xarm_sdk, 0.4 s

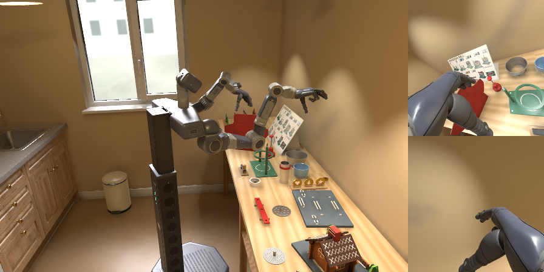R 666 -309 504, 57 -28 -77, 70 -32 63, 96, tips 15 -12 123, 24 105 124, 6 106 125, -10 40 66, -21 39 60. L 498 129 409, 7 -6 -100, -99 -11 -6, 96, tips 15 12 123, 21 -106 124, 4 -106 125, -13 -107 122, -28 -104 102. Base. Camera -493 -1437 942, 38 85 -37, 91 -42 -4
right.set_servo_cartesian([666.3, -309.1, 504.5, 140.8, 0.6, 64.8])
right.set_gripper_position(850)
right.move_thumb(15.0, -12.3, 123.0)
right.move_index(23.7, 105.4, 124.3)
right.move_middle(6.1, 106.3, 125.3)
right.move_ring(-9.9, 40.1, 66.4)
right.move_little(-21.1, 39.1, 60.0)
left.set_servo_cartesian([497.9, 128.9, 409.0, -176.4, -3.8, -84.0])
left.set_gripper_position(850)
left.move_thumb(15.0, 12.0, 123.1)
left.move_index(21.1, -105.6, 124.2)
left.move_middle(4.0, -106.2, 125.3)
left.move_ring(-12.6, -106.9, 121.5)
left.move_little(-28.2, -104.4, 102.2)
base.move(0.0, 0.0, 0.0)

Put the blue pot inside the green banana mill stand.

right.set_servo_cartesian([729.5, -260.6, 444.4, 142.8, 0.1, 80.5])
right.move_thumb(14.9, -12.0, 123.1)
right.move_middle(5.4, 106.3, 125.3)
right.move_ring(-10.0, 40.3, 66.3)
right.move_little(-21.4, 39.2, 60.2)
left.set_servo_cartesian([497.8, 129.0, 408.9, -176.4, -3.8, -84.0])
base.move(-0.2, 0.0, 0.0)
